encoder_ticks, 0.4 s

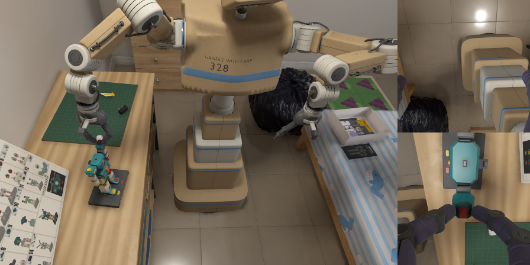R joints 138 4 128 104 40 31 -100, 369 -498 1046, 9 -2 -100, -15 -99 1, 17, tips 0 -17 146, 0 16 147. L joints 114 32 -100 117 -84 19 -96, 346 221 1026, 0 0 -100, 0 -100 0, 126, tips 0 75 146, 0 -74 147. Torso joints 529. Base. Camera 906 -231 1784, -61 9 -79, 6 100 7
3619,2094,3502,3226,2500,2406,910,17,0,-17,146,0,16,147,3346,2413,914,3377,1096,2261,958,126,0,75,146,0,-74,147,529,0,0,2048

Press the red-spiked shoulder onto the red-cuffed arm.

3613,2107,3512,3168,2509,2481,938,0,0,-9,146,0,7,147,3346,2413,914,3377,1096,2261,958,126,0,75,146,0,-74,147,529,0,0,2048
